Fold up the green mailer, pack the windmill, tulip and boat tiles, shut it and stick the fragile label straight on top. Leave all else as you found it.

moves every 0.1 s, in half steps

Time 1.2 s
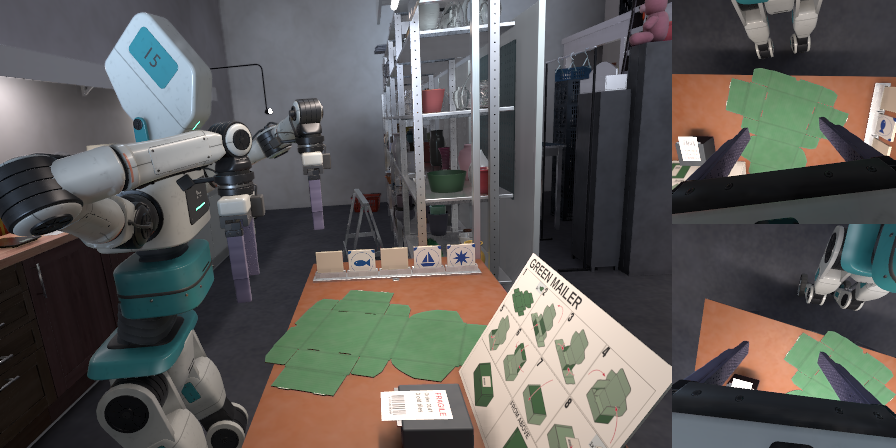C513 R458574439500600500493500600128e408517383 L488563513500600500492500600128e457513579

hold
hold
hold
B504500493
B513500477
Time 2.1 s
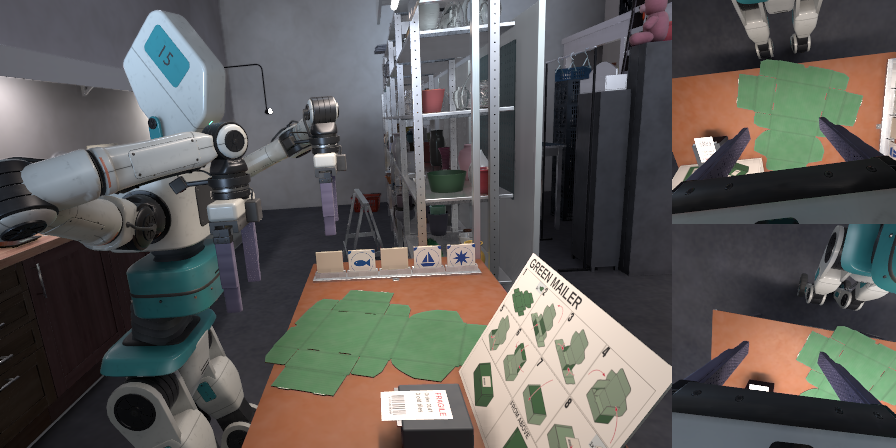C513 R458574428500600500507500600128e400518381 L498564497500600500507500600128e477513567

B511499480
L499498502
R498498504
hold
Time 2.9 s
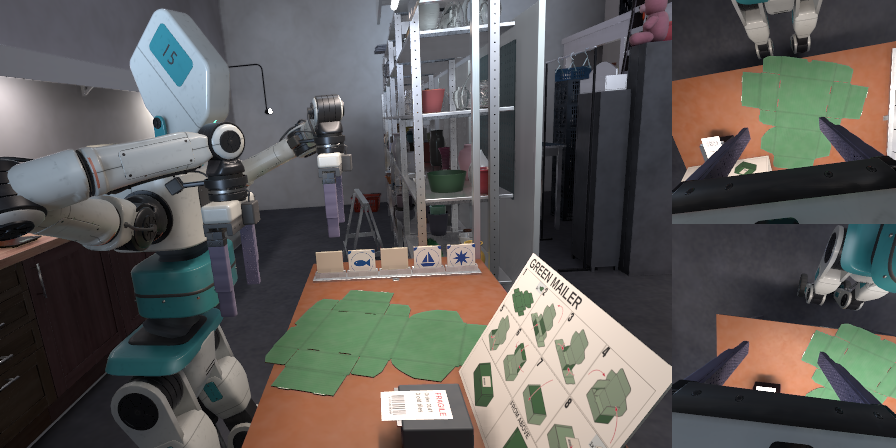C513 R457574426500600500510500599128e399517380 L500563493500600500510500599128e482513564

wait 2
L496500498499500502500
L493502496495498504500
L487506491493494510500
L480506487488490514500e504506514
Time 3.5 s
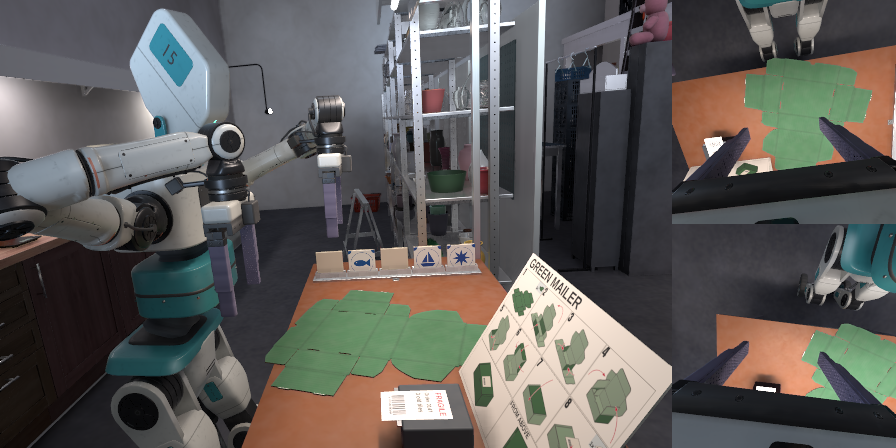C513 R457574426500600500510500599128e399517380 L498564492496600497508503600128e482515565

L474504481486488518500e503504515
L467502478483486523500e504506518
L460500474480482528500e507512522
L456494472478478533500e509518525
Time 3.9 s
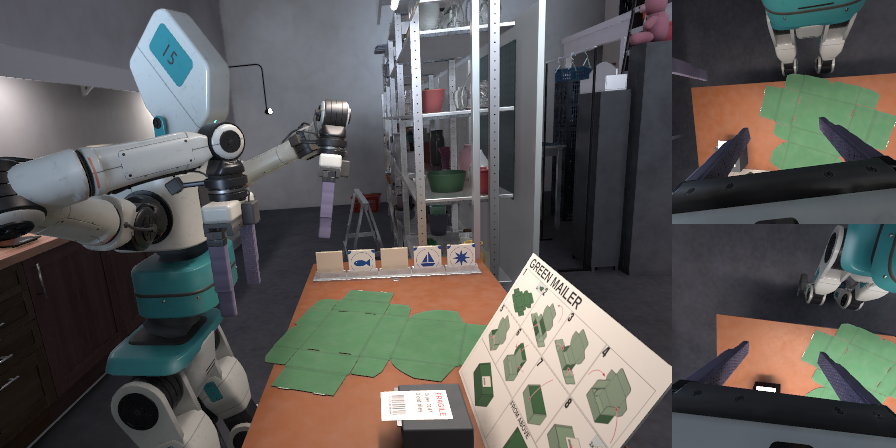C513 R457574426500600500510500599128e399517380 L491564487481597483495516599128e483516569

L452486467477474540500e509522530
L451474465476470546500e509526534
L450462462474468552500e508526536
L454450464476464558500e506526540
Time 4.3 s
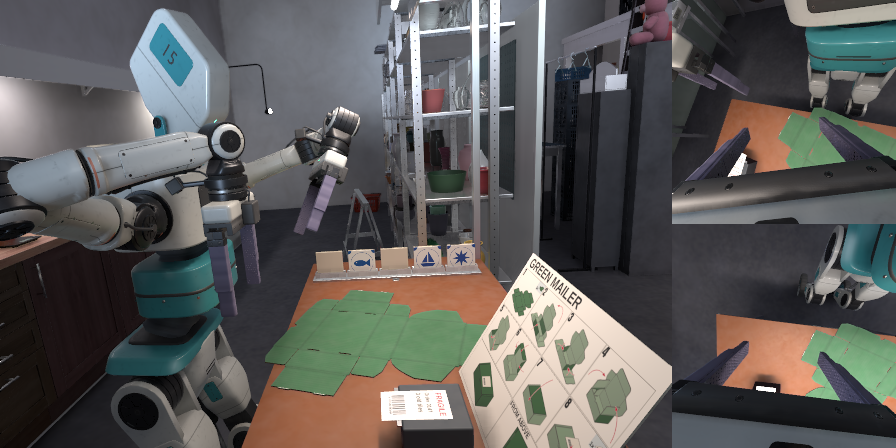C513 R457574426500600500510500599128e399517380 L482560481460584463470526592128e485521576

L463436467478460563500e505528541
L476422469478458570500e503532545
L492410473481456578500e502536547
L511402479483456586500e499536549
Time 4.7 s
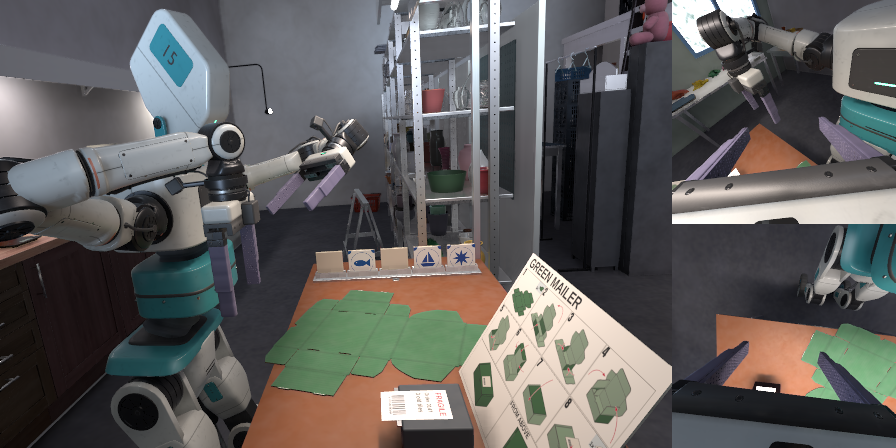C513 R457574426500600500510500599128e398517380 L475542473441544432429511569128e485527586

L533396488485456592500e496536550
L559398500487458597500e493536551
L584406513489460605500e490538553
L607420525491462611500e487544554
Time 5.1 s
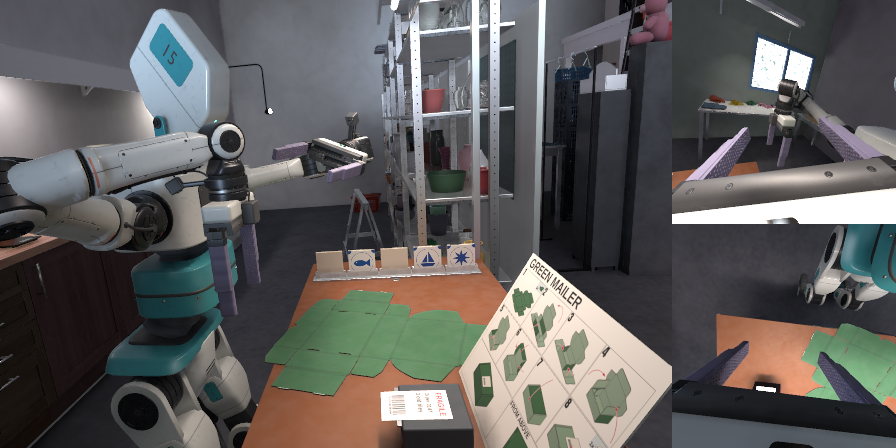C513 R457574426500600500510500599128e398517380 L487520472453496412421457544128e484535597

L628440537492464613500e481540556
L644466549492466616500e480538555
Re500494500 L647490556491470620500e477532551
L634502547493474619500e480514542
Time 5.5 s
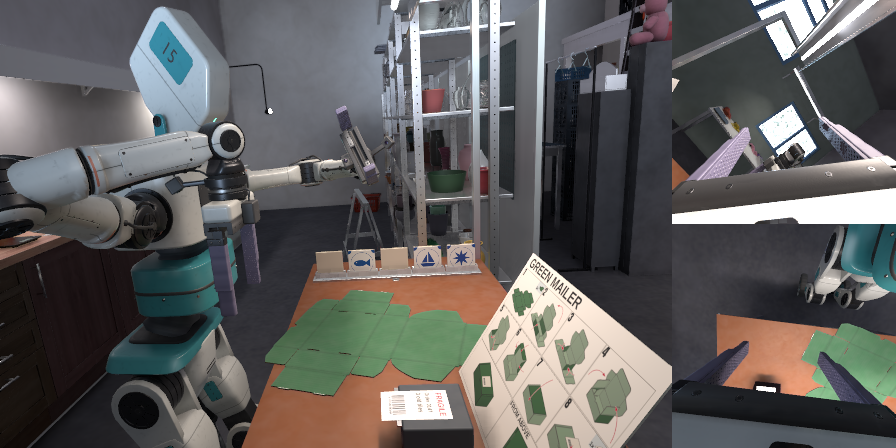C513 R457574426500600500510500599128e398516380 L513512481490468406465412534128e479542609

Re499502502 L604508517500480611500e489490521
L569506489504484599500e495464504
L543520480507486592500
L526544485513486591500
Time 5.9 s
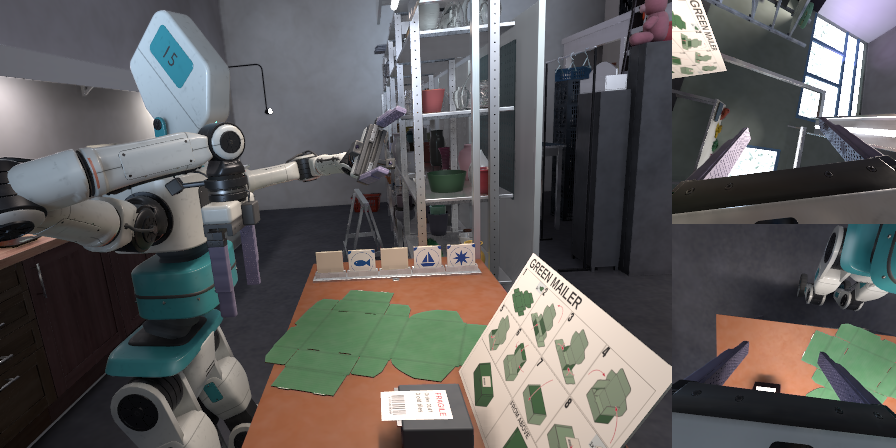C513 R457574426500600500510500599128e398517380 L534514483529476407536413533128e478537611

L518582496517482591500
L515634515523478594500e495480504
L512678538527472594500e494484508
L498696558529466590500e493488510
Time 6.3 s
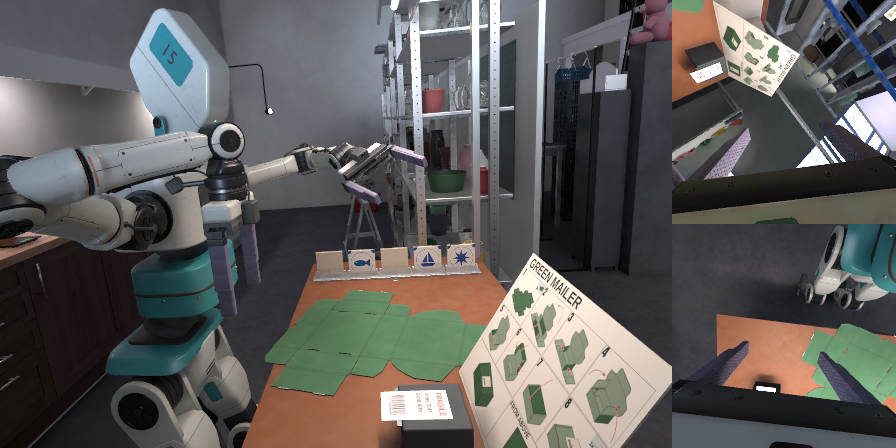C513 R457574426500600500510500599128e398517380 L538537485546517413581452533128e476531613

L479694573532462585500e494494508
L464678585533460579500e494492508
L448660593533460574500e494492506
L437640598532462567500e494494506
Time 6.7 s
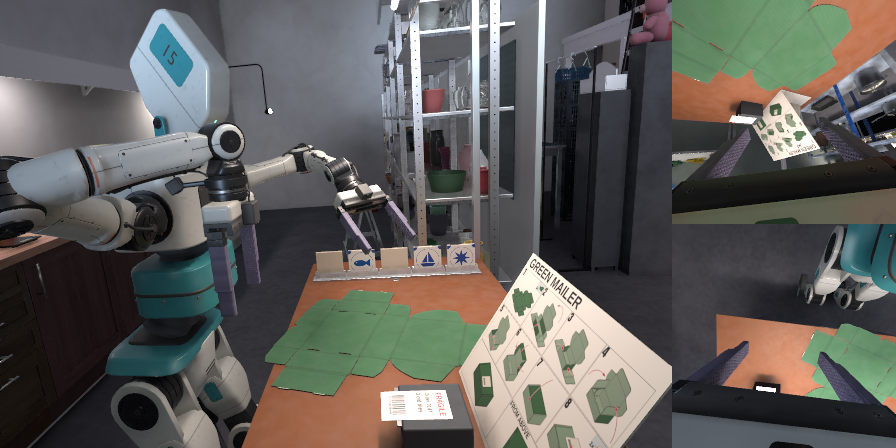C513 R457574426500600500510500599128e398517380 L530582504540568439583502556128e475530615

L429622598532462558500e495494504
L426600596534464552500
L427580590532468546500
L431564583528470540500
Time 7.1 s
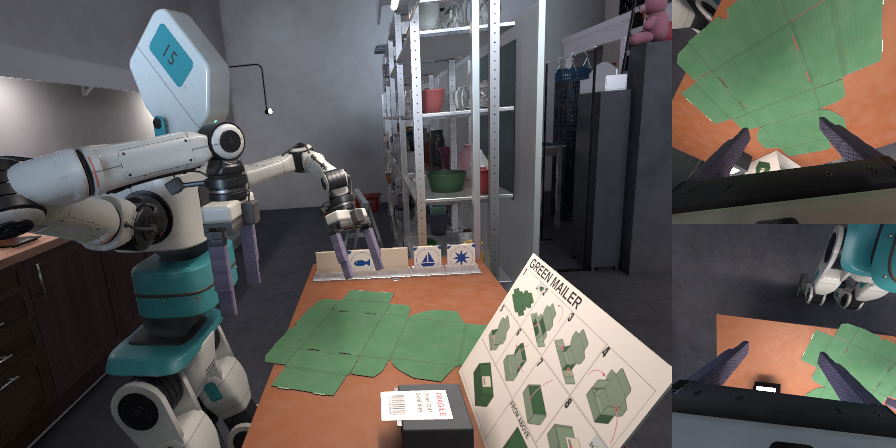C513 R457574426500600500510500599128e398517380 L516603523523590463563515576128e473530617

L434550576528474533500
L440536565526478528500
L450526555522482523500
L460518545517486518500
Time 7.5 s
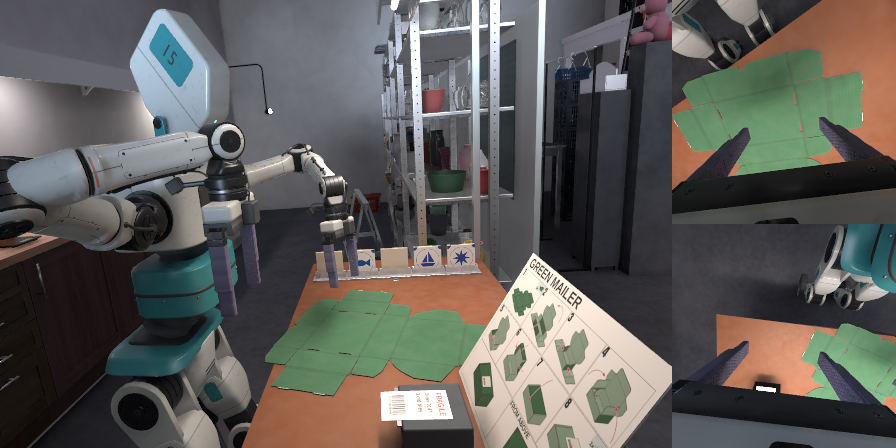C513 R457574426500600500510500599128e398517380 L501614540504599486542511590128e473530618

L469512533513488514500e499490497
L480506521509492509500e500490496
L491502509e501498498
hold
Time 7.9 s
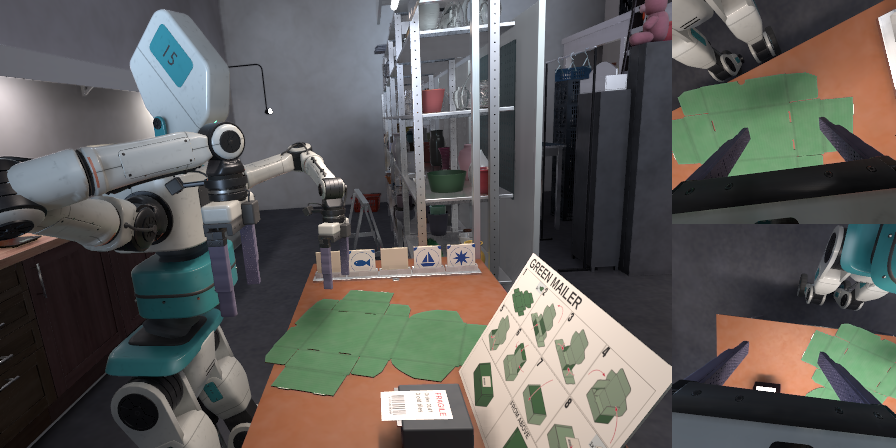C513 R457574426500600500510500599128e398517380 L496615545497600493536507593128e472529618

hold
hold
hold
hold
R500500504503502499500
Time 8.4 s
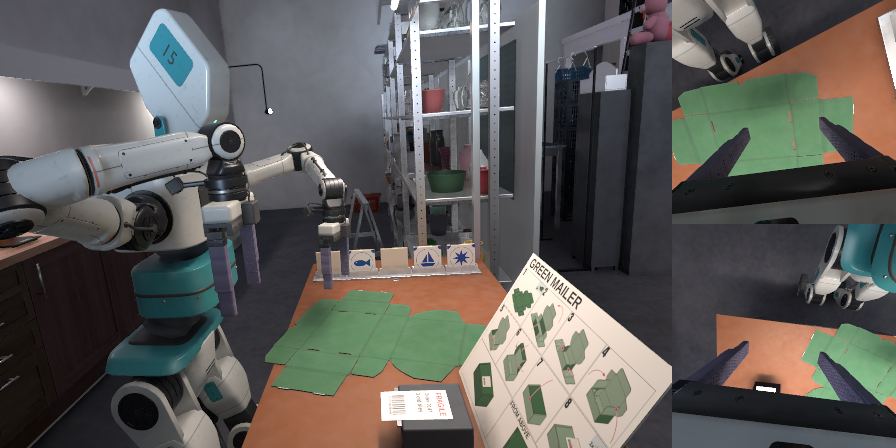C513 R457574426500600500511500599128e398517380 L496615545497600493536507593128e472529618

R500502513507506499500
R498502524513512500500
R497500535520518501500e490506497
R497498544526522502500e485504499
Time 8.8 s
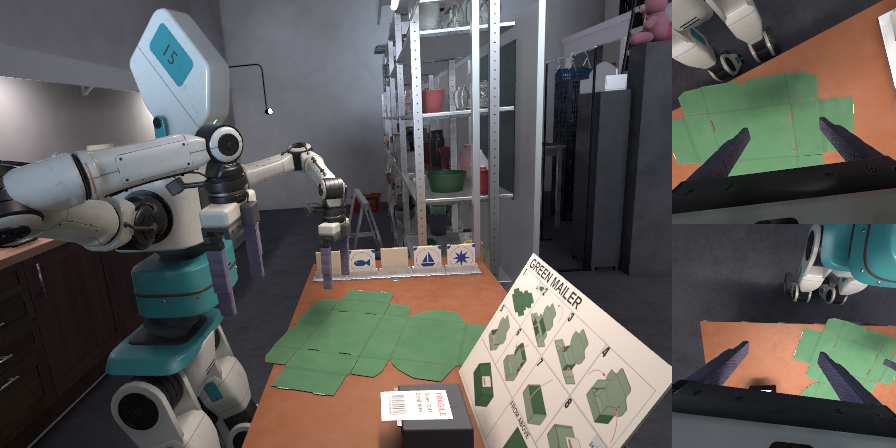C513 R457574431500600510519490598128e397518380 L496615545497600493536507593128e472529618

R498494555530526503500e488510498
R499488565537532504500e484516496
R502480573544536507500e482518495
R505470580548540512500e485522494
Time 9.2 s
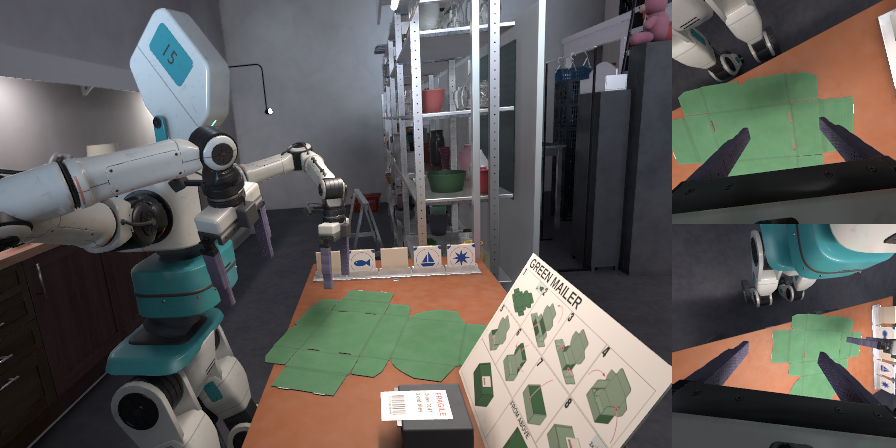C513 R457571447503592540545463581128e394521379 L496615545497600493536507593128e472529618

R509458584552544517500e486528492
R513442586559546520500e485530494
R518426585564548525500e485530494 L500500500
R523412580568548534500e490534493
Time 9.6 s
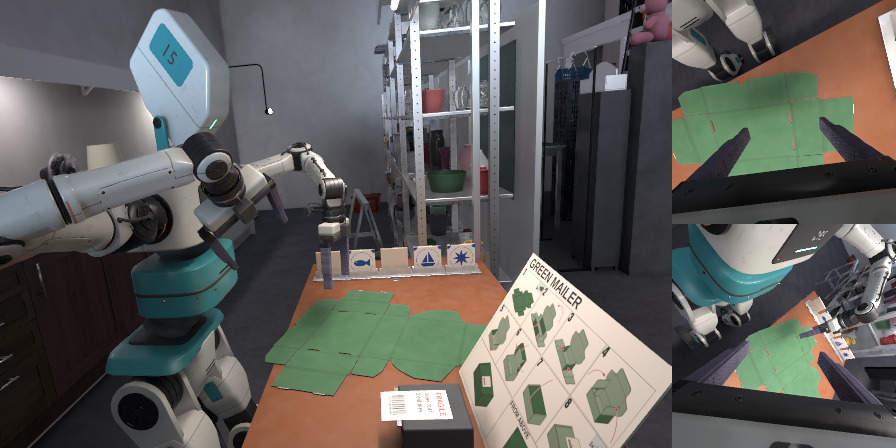C513 R460559463509570570572447544128e391526378 L496615545497600493536507593128e472529618

R530400571572548543500e498534495
R537388558576546549500e498536495
R544380541577542555500e503536495
R549378526580538563500e506534494
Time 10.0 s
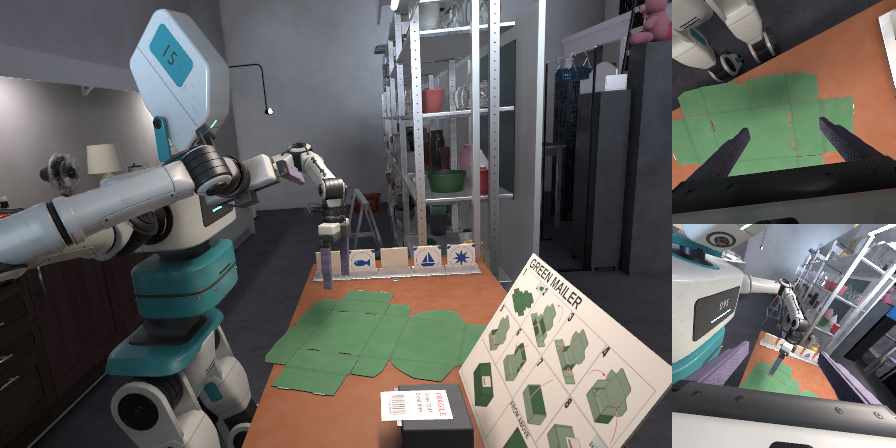C513 R468532477521522595596478483128e390534377 L496615545497600493536507593128e472529618

R557382508580532570500e513534493
R563392493582526576500e516528495
R571406481582520580500e520526497
R575426474577516584500e524522497
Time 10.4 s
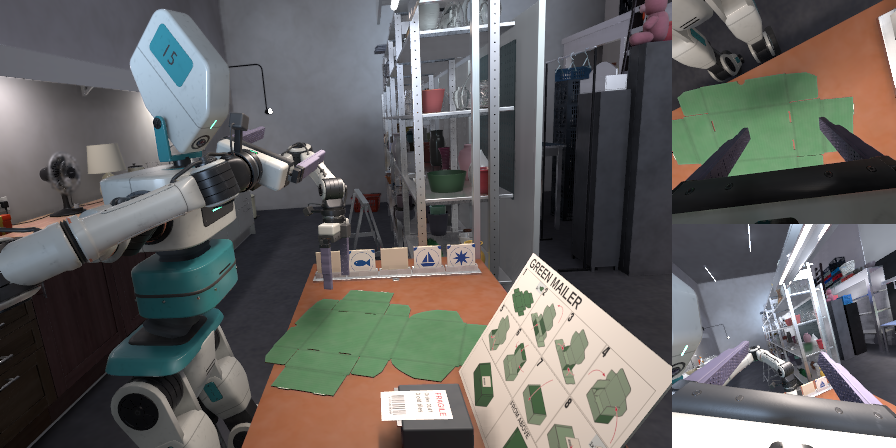C513 R483509475539482590583549474128e394540376 L496615545497600493536507593128e472529618

R580448470576510586500e526520498
R582472469574506587500e528514499 Le499496497
R582496474568504589500e530508500 Le498498499
R578514481564502589500e531502501 Le498500499
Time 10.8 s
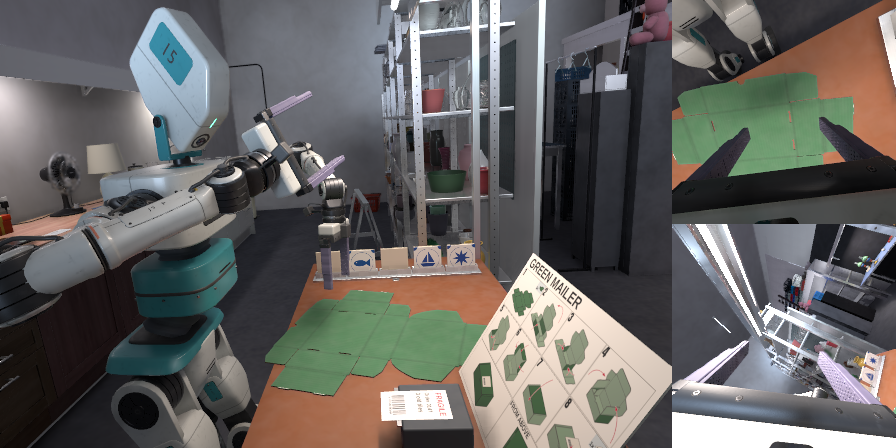C513 R500505469560471575530594513128e400543376 L496616545497600493536507593128e473529618

R573534487560502587500e532500499
R566550492555502584500e529494502 Le498498499
R556566498549502583500
R544572503544504578500
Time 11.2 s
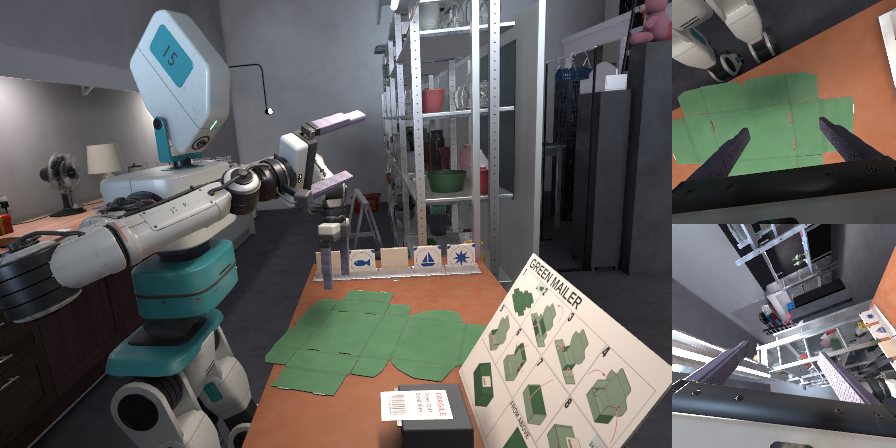C513 R514517468575486565472581551128e407542376 L496615545497600493536507593128e472528618

R530580507537506574500e521488502 Le500498500
R521582507533506570500e519482503 Le502508501
R512576507528508562500e514480503
R505574507522508557500e514482503
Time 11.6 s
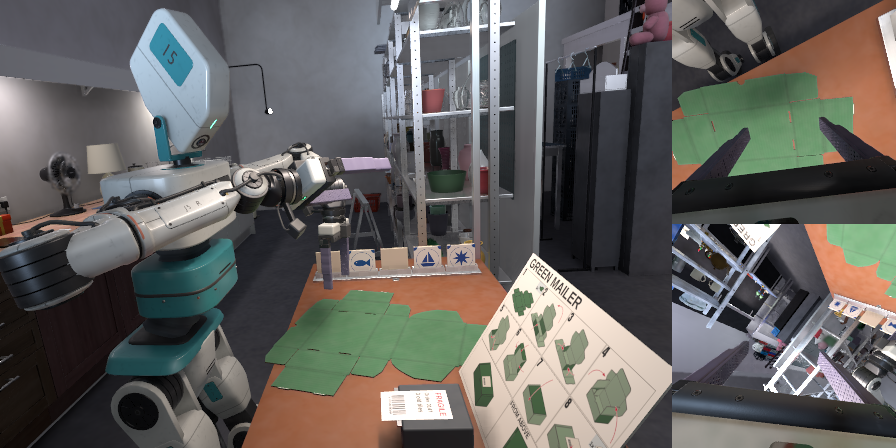C513 R518533469579508560444548567128e411539377 L496615545497600493536507593128e473529618

R499566506518508551500e512486502
R495558504515510544500e511488501
R494550503510508537500e512484504
R492540502507506529500
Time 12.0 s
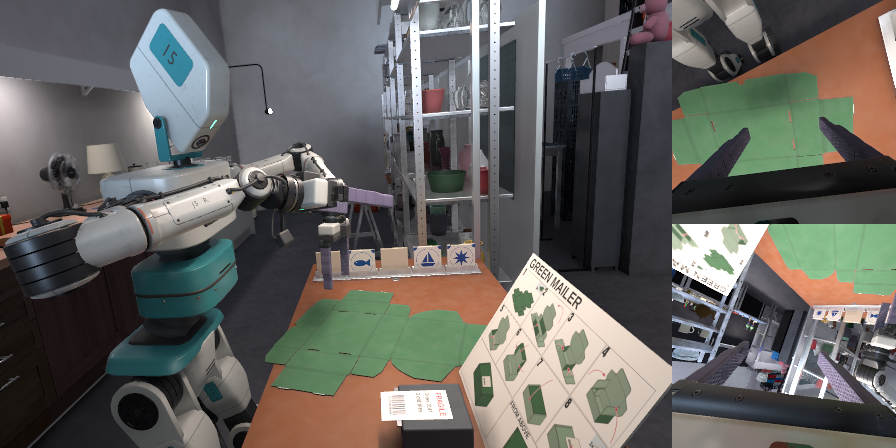C513 R517547470576530557437517576128e413536377 L496615545497600493536507593128e472529618

R493528501505506521500
R495518502504504514500
R497508501
hold
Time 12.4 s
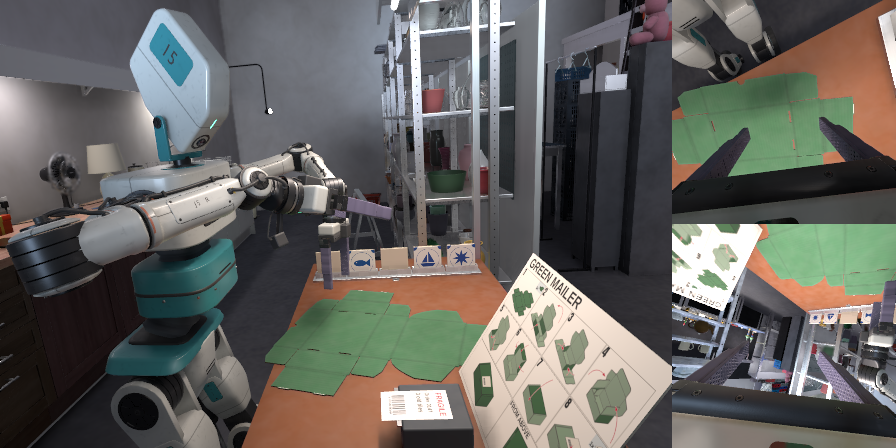C513 R516550470575535556438509578128e414536377 L496615545497600493536507593128e472529618

hold
hold
R495512504499504506460 L500502500500500500460
R489526508500508513460 L500504500500500500460
R484542514499514520460 L500506500500500500460
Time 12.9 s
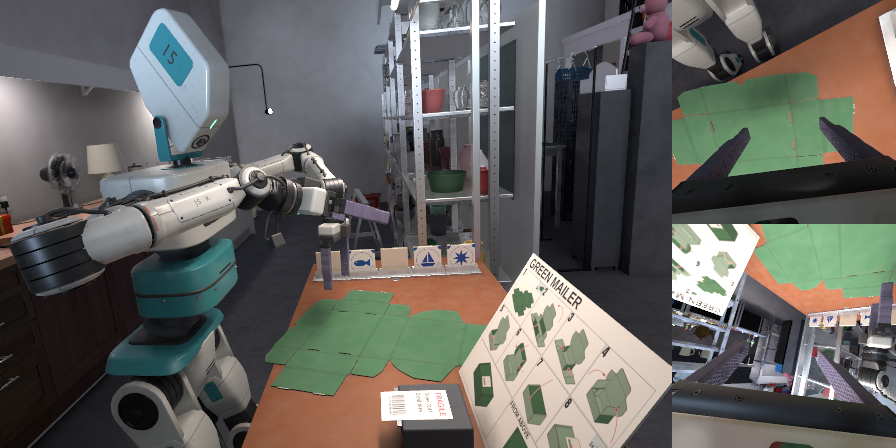C513 R515553471575538554440507579128e415535378 L496616545497600493536507593128e473530618

R477556517499520527500e533482511 L500506500
R473564522499522531460 L500508500500500500460
R471564521497522530460 L500508500500500500460
R469566520497522530460 L500508500500500500460
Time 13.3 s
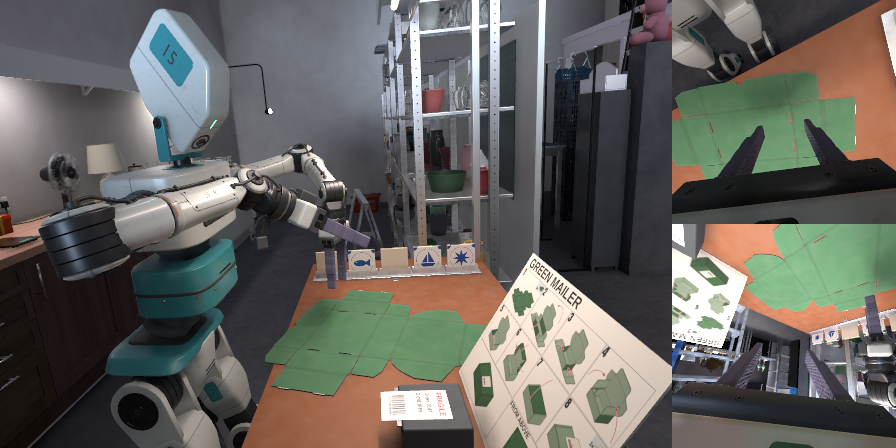C513 R509566475573555542453496588069e424532381 L496617545497600493536507593063e473530618

R469566520499522531460 L500508500500500500460
R468564522499522531460 L500508500500500500460
R468564522499522531470 L502508501500500500476
R468566522499522531500e562486540 L502508501
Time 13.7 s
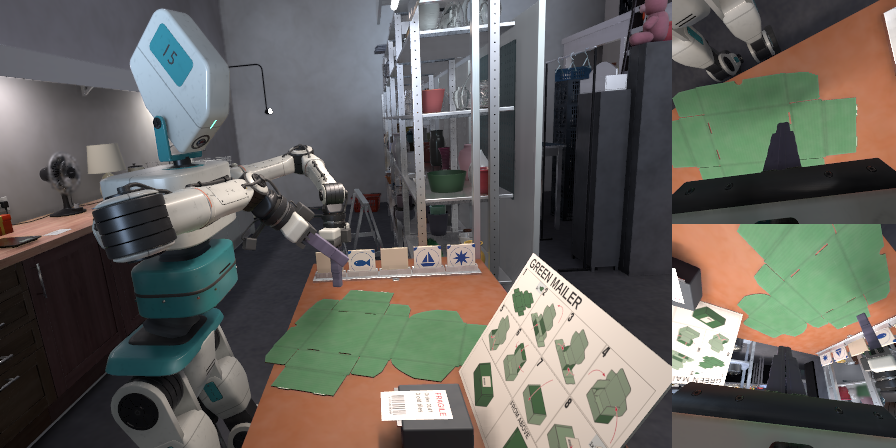C513 R503579479565569531468488594000e438530388 L496619545497600493536507593000e473531617

R468564522499522531500e559484543 L500508500
R468564522498522533500e559492547 L498510499
R468564522498522533500 L498510499
R465562522499522531500 L500508500
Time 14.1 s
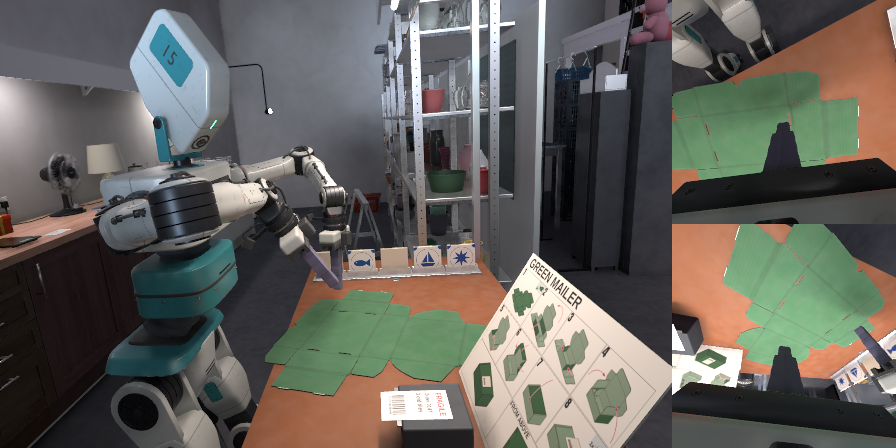C513 R495595484549585519490484598000e451528398 L496621545497600493536507593000e473532617

R465562522499522531500 L500508500
R465562522499522531500 L500508500501500498500
R464562524499522531500 L500508500
R464560524499522531500 L500508500
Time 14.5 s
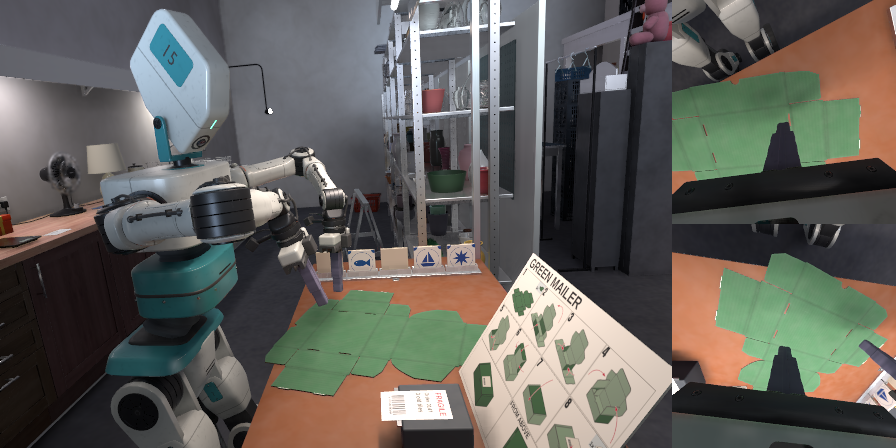C513 R487609489530595511511485598000e461533408 L496623545498600494536507593000e474533617

R464560524500522530500 L500508500
R465560522500522530500e525528534 L500508500
R465556522498520529500 L500508500
R474542520499514522500 L500506500
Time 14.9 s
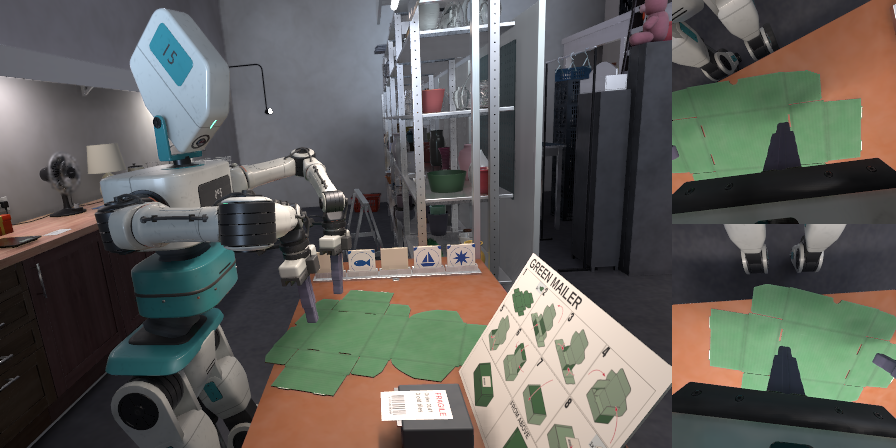C513 R480620494512599507529489595000e467539417 L496624545498600494536507593000e474534617

R482528513500510516500 L500504500
R491512504 L500502500
hold
R500500500
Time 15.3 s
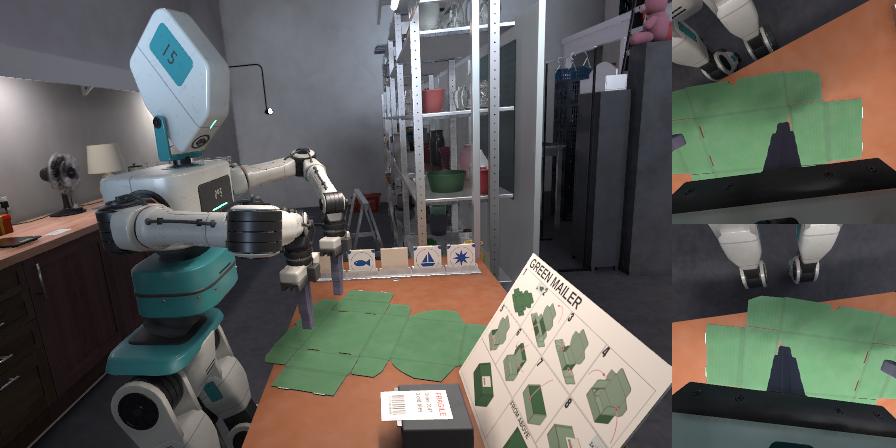C513 R477625496502600507535493593000e468542418 L496625545498600494536507593000e474534617

hold
R502502501 L500502500
R502514501 L500512500
R502528501 L500528500
R500550500 L500550500
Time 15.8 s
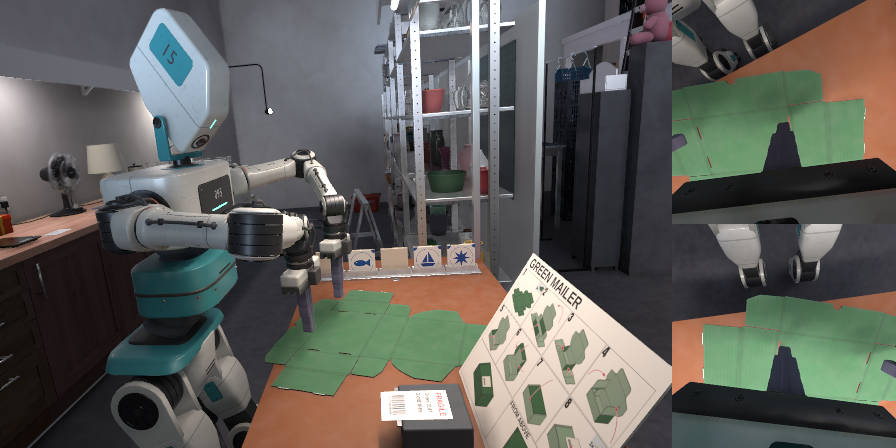C513 R477628496502600507535493593000e468544419 L496628545498600494536507593000e475535616

R500564500 L502564501e510524490
R500554500 L502554501
R500534500 L500536500500500500500
R500520500 L500522500
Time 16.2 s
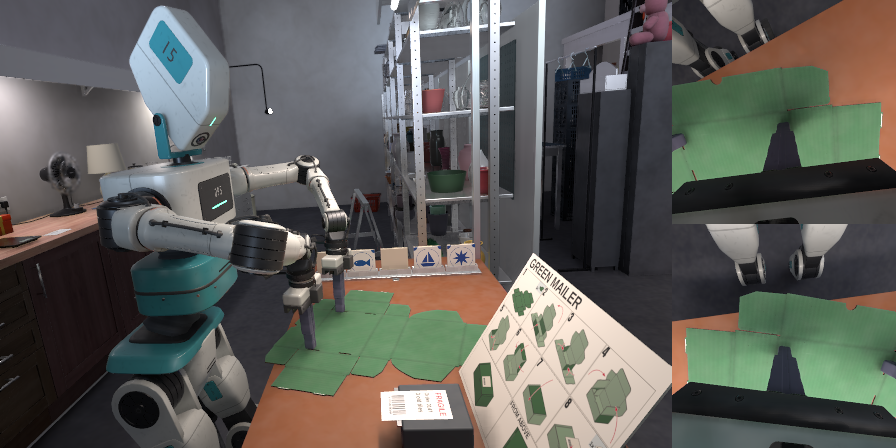C513 R477639496502600507535493593000e468550420 L496640545498600494536507593000e477540614

R502514501 L502512501
R504514505 L500512504500498500500
R510514512500496500500 L501514512500496500500
R523514521502490501500 L502514522499492502500
